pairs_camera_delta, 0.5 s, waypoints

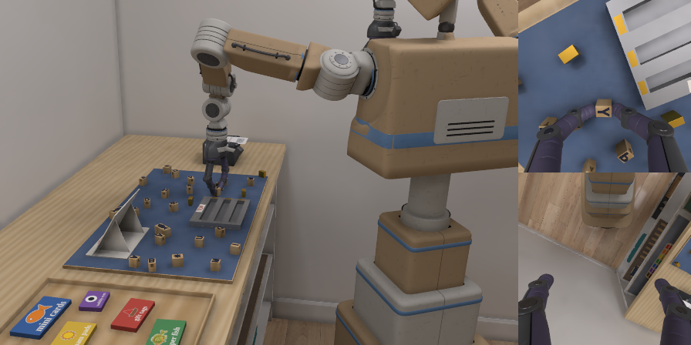R 361 -309 1660, -2 94 35, -95 9 -29, 126, tips 0 -74 146, 0 74 147. L -123 43 1590, -3 94 34, -50 28 -82, 19, tips 0 17 146, 0 -18 147. Base. Camera 629, 2 -94 -35

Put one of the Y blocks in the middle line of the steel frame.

R: position x=+0 y=+0 z=+0 rotation rx=+0.0 ry=+0.0 rz=+0.1 | L: position x=+0 y=-9 z=-4 rotation rx=+0.0 ry=+0.5 rz=+0.1 grip=-18 thumb thumb_x=+0 thumb_y=-10 thumb_z=-4 index index_x=+0 index_y=+15 index_z=-5 | base forward=+0 left=+0 turn_left=+0.0
